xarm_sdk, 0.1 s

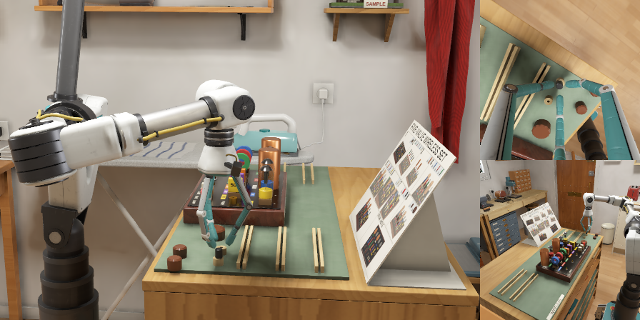R 463 -345 64, 0 0 -100, -100 -3 0, 27, tips 0 -20 200, 18 10 200, -17 10 200. Base. Camera 610 -1575 527, -8 97 -23, 100 9 1
arm.set_servo_cartesian([462.5, -345.1, 64.3, 179.8, 0.0, -88.5])
arm.set_gripper_position(132)
arm.move_thumb(0.0, -20.1, 199.6)
arm.move_index(17.5, 9.6, 199.5)
arm.move_middle(-17.3, 9.5, 199.6)
base.move(0.0, 0.0, 0.0)

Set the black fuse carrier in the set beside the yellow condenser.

arm.set_servo_cartesian([463.2, -344.9, 43.9, 179.9, -0.1, -88.5])
arm.set_gripper_position(130)
arm.move_thumb(0.0, -20.2, 199.6)
arm.move_index(17.6, 9.7, 199.6)
arm.move_middle(-17.1, 9.6, 199.6)
base.move(-0.1, 0.0, 0.0)
